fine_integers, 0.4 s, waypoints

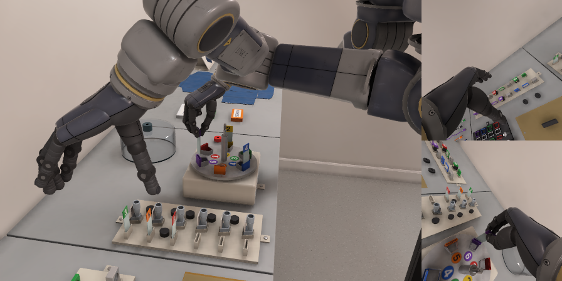R 498 -195 179, 7 8 -99, 83 54 10, 0, tips 15 39 123, 23 53 125, 6 51 125, -10 43 56, -22 41 51. L 497 343 359, 0 0 -100, -100 0 0, 96, tips 15 12 123, 21 -106 124, 4 -106 125, -13 -107 122, -28 -104 102. Base. Camera 302 710 612, 16 -88 -44, -98 -18 1
49750,-19519,17945,14775,27350,1586,0,1506,3931,12343,2319,5267,12458,591,5112,12500,-992,4296,5559,-2170,4143,5052,49703,34287,35911,22209,-22215,-43,9600,1507,1197,12309,2108,-10565,12424,400,-10618,12530,-1252,-10691,12154,-2812,-10437,10222,0,0,0

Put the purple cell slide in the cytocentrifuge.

49683,-19593,16858,14501,27547,1867,0,1534,4961,11958,2217,4793,12273,548,4519,12204,-1005,4323,5539,-2102,4062,5107,49738,34309,35891,22211,-22216,-26,9600,1507,1197,12309,2108,-10565,12424,400,-10618,12530,-1252,-10691,12154,-2812,-10437,10222,3,3,2
